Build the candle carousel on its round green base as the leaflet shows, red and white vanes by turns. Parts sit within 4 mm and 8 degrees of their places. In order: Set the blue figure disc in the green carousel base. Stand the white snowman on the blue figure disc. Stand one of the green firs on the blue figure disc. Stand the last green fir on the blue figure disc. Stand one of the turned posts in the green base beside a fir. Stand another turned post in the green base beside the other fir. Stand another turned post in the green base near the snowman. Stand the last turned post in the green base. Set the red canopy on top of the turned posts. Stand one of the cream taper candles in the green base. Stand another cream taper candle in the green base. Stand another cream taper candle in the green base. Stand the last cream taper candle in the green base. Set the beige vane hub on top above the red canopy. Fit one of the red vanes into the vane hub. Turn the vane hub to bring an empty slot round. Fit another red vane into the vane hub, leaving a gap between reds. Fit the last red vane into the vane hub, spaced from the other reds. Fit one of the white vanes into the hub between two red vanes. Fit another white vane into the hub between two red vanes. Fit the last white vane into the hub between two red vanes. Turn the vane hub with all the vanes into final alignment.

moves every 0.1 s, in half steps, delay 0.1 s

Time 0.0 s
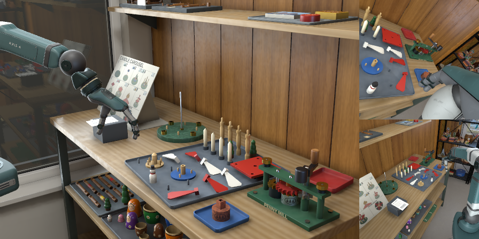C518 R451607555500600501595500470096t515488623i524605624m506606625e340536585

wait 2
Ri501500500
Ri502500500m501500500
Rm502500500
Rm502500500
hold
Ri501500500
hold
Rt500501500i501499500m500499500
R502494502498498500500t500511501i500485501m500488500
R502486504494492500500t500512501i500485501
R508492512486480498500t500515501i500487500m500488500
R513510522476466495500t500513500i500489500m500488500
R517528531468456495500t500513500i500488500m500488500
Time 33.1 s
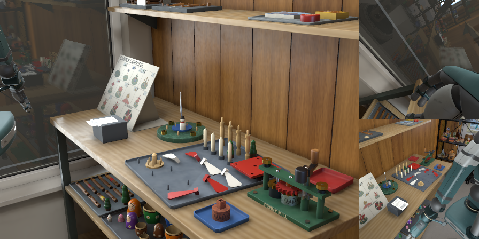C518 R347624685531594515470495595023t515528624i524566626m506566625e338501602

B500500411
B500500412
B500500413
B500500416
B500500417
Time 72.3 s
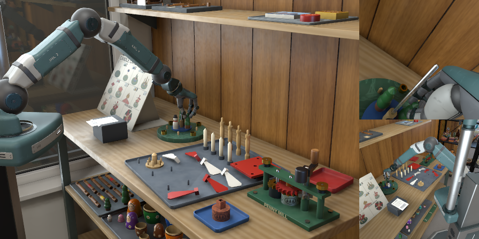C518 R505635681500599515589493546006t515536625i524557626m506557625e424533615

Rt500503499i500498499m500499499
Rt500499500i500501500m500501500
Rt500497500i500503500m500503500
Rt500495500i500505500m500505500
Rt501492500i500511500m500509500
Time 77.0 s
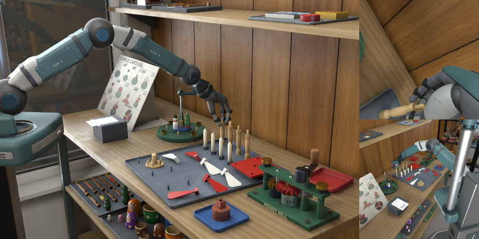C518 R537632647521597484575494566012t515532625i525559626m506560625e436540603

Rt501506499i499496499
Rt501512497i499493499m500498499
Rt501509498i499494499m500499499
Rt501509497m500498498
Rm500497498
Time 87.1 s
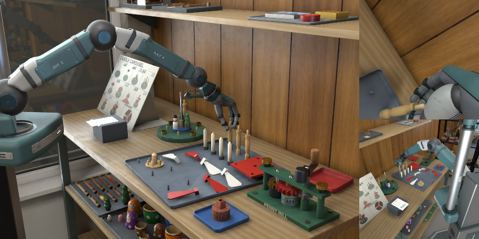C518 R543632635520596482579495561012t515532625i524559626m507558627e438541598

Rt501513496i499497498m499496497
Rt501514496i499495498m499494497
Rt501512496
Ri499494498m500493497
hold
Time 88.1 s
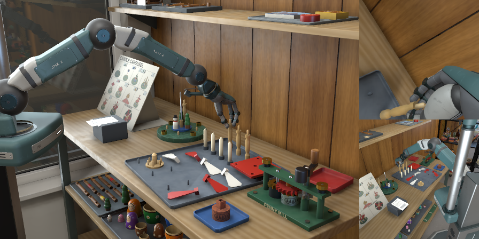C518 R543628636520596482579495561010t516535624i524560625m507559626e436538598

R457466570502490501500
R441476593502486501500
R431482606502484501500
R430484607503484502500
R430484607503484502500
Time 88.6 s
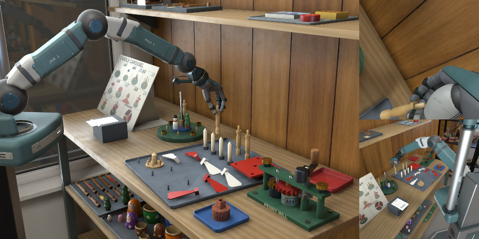C518 R529621657521597486572494569010t516535624i524560625m507559626e428532606

R430486607501482503500
R439492596501484503500
R450502577502488501500
R469518545502494501500
R487526518
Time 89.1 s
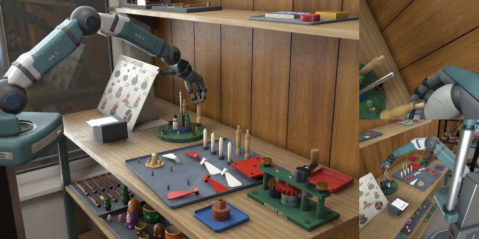C518 R514619680521597490562494578010t516535624i524560625m507559626e423532614

R497520505
R499510502
hold
hold
R500502500
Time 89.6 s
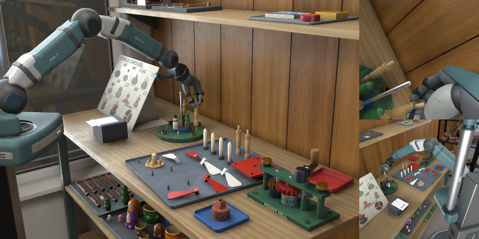C518 R514623681521597490562494578010t516535624i524560625m507559626e424533614

R502506501
R502508501
R500508500
R500510500
R500512500
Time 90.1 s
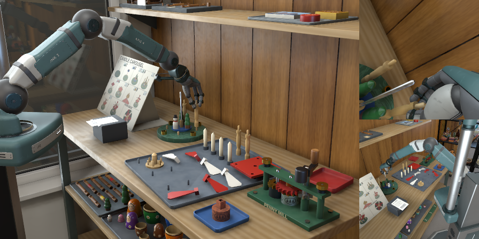C518 R514625681521597490562494578010t516535624i524560625m507559626e424534615

R500508500
hold
hold
hold
R498512499
R498522499501500498500
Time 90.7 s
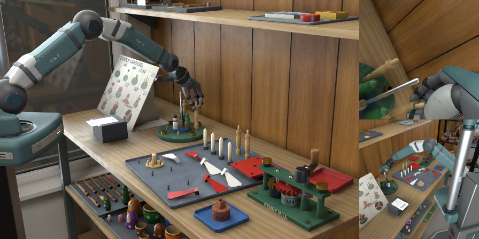C518 R514626681521597491562494578010t516535624i524560625m507559626e425535615

R498518499
hold
hold
hold
R500500500t500508498i499495499m500496498
R500498500t500503499i500498499m500498499
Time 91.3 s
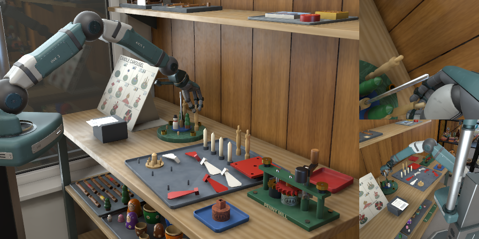C518 R514629681521597491562494578010t516535624i524560625m507559625e425536616

Rt500499500i500501500m500501500
R503496499t500497500i500503500m500503500
R512488491t500495500i500506500m500505500
R523478481500504500500t500494500i500507500m500508500
R529466475500506500500t500496500i500503500m500505500
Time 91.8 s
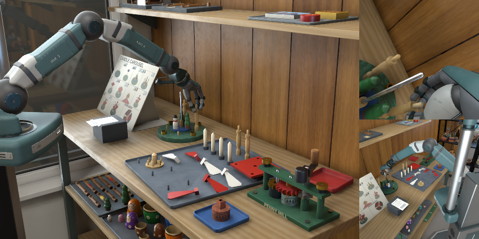C518 R516626680521597490563494577021t515529624i524566625m507564625e426535614

R531460472500506500500t500497500i500501500m500503500
R534466457500508500500t500499500
R538476439498510499500
R548486414498512499500
R557492394498516499500
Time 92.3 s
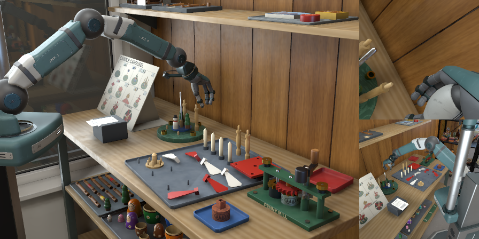C518 R525619666521597488569494572025t515527624i524567625m507567626e428533608

R563496384498518499500
R566498383498518499500
R566498383498518499500
R563498384498518499500
R559500391498516499500
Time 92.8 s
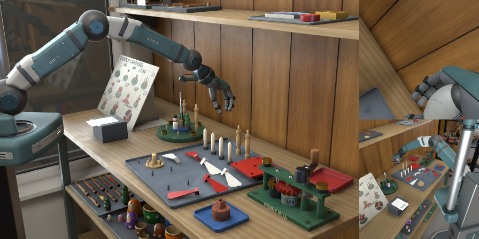C518 R542618637519597484580494560025t515527624i524567625m507567626e434535597

R551506405498512499500
R535518437498508499500
R516524468
R504518489
R500506496500500500500
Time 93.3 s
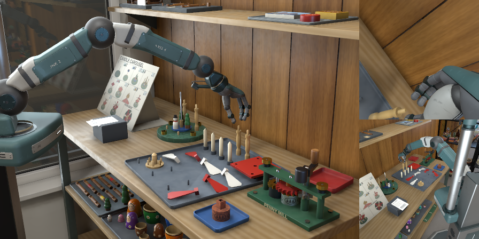C518 R549622623518596481584495554025t515527624i524567625m507567626e438539593

hold
R500500500
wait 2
R500510500
R500522500
R500534500
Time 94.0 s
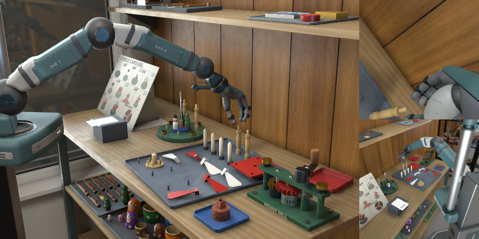C518 R549623623518596481584495554025t515527624i524567625m507567626e439540593

R500538500
R500536500
R500530500
hold
R500504500
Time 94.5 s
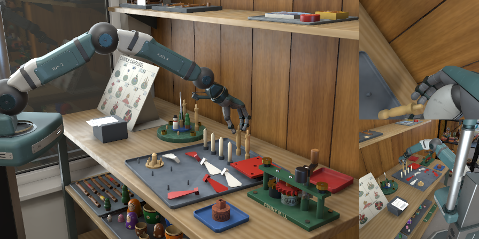C518 R549632623518596481584495554025t515527624i524567625m507567626e441544593

hold
Rt500505500i499496500m500494500
hold
Rt500505500i500496500m500494500
Rt500504500i500496500m500494500
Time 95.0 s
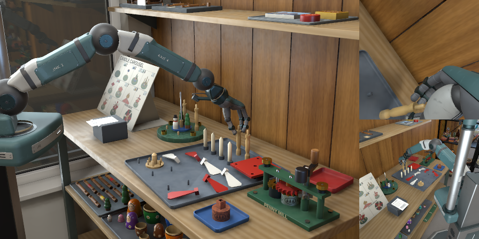C518 R549632623518596481584495554016t515531624i524563625m507561626e441544593

Rt500504500i500496500m500494500
Rt500499500i500496500m500499499
Ri500495500
Rt500503499i500499500m499497499
Rt500509498i499499499m499495499
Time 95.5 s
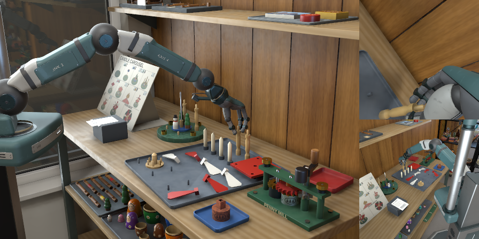C518 R549632623518596481584495554013t515530625i524559626m507559625e441544593

Rt501510498m500494499
Rt501510498i499498499m500495498
Ri500497499m500494498
Ri500496499
Rt500509497
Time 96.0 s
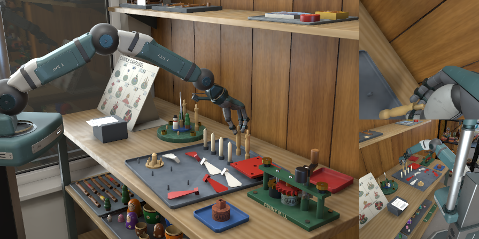C518 R549632623518596481584495554011t516533625i524560625m507558626e441544593

hold
R500490500
R500474500
R489456510500498500500
R473448526500496500500
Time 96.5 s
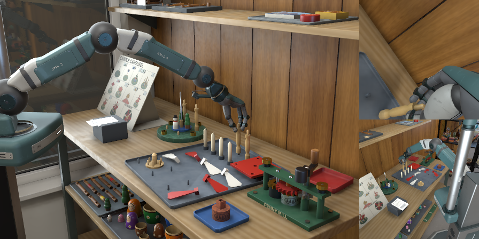C518 R549628624518596481584495555011t516533624i524559625m507558626e439541593

R447450550500492500500
R425458572500486500500
R413462586502484501500
R408464590501484503500m499493497
R407466592501482503500t499511497i499496499m499492496
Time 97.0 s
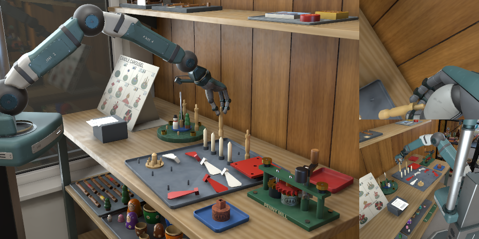C518 R530616642520597484577494564011t516533624i524559625m506558626e427527598

R407466592501482503500t499512497
R408466594502482501500i499495498
R408466594501480503500
R406468593501480503500
R405474595501480503500
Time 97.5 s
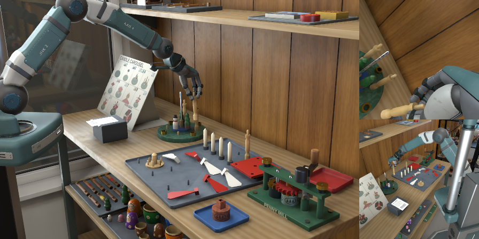C518 R507608665522597488564495576010t515533625i524559625m506557625e414517604

R405488595502480501500
R405506595502478501500
R417532583502482501500
R436566562501486503500
R461578540501492503500
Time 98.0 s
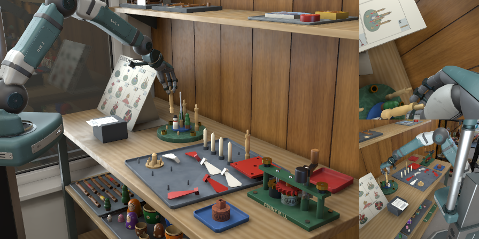C518 R485613686522597493551495586010t515533625i524559625m506557625e407517611

R481568521
R491540507500498500500
R497516501
hold
R500500500
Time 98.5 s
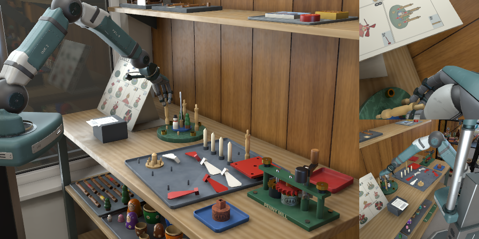C518 R483623689522597493549495587010t515533625i524559625m506557625e409521615

hold
R500500500499500502500
R500502500495500504500
R499504502495498504500
R499506502
R500504500
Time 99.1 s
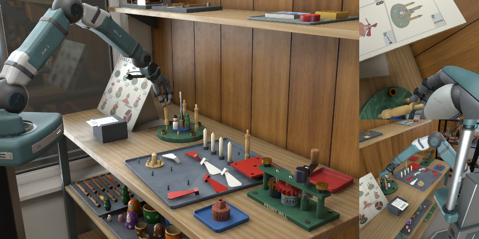C518 R483623689520597491549498587010t515533625i524559625m506557625e410522616

R501504498
R501506498
R500510500
R500510500
hold
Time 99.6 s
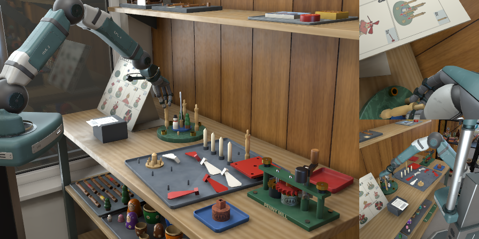C518 R483625689520597491549498587010t515533625i524559625m506557625e411523616

hold
hold
R498512499
R500520500
R500518500
R500506500500500500500
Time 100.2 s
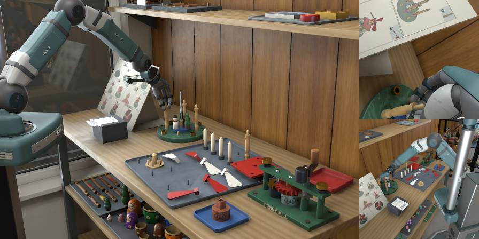C518 R483628689520597491549498587010t515533625i524559625m506557625e411524617

hold
hold
R500500500t500509497i499497499m500494497
Rt500503499i500499500m500498499
R500498500t500499500i500501500m500501500
R500494500t500497500i500503500m500503500
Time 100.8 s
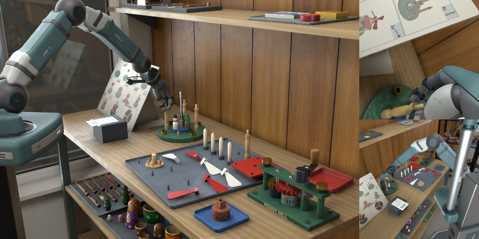C518 R483628689520597491549498587011t515532625i524560625m506558625e411524617

R500480500t500495500i500505500m500505500
R501462498t500494500i500508500m500509500
R501446494500502500500t500496500i500505500m500507500
R502444480
R510460448500508500500
